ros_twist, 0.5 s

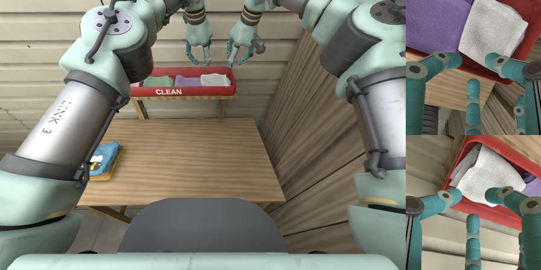R 705 -128 486, 36 11 -93, -3 99 11, 33, tips 0 -24 146, 21 12 147, -21 12 146. L 707 -1 488, 35 -12 -93, 78 -51 37, 33, tips 0 24 147, 21 -12 147, -21 -12 147. Base. Head 0 48. Camera 107 -2 700, 66 0 -75, 0 -100 0

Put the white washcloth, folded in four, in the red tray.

right_twist: {linear: {x: -0.021, y: 0.004, z: 0.020}, angular: {x: 0.00, y: 0.00, z: 0.00}}
right_gripper: {position: 0.047}
right_thumb: {thumb_x: 0.000, thumb_y: -0.013, thumb_z: 0.000}
right_index: {index_x: 0.012, index_y: 0.007, index_z: 0.000}
right_middle: {middle_x: -0.009, middle_y: 0.007, middle_z: 0.000}
left_twist: {linear: {x: -0.018, y: 0.055, z: 0.021}, angular: {x: 0.00, y: 0.00, z: 0.00}}
left_gripper: {position: 0.046}
left_thumb: {thumb_x: 0.000, thumb_y: 0.012, thumb_z: 0.000}
left_index: {index_x: 0.011, index_y: -0.006, index_z: 0.000}
left_middle: {middle_x: -0.008, middle_y: -0.004, middle_z: 0.000}
cmd_vel: {linear: {x: 0.000, y: 0.000}, angular: {z: 0.000}}
head: {pan: 0.00, tilt: 0.00}
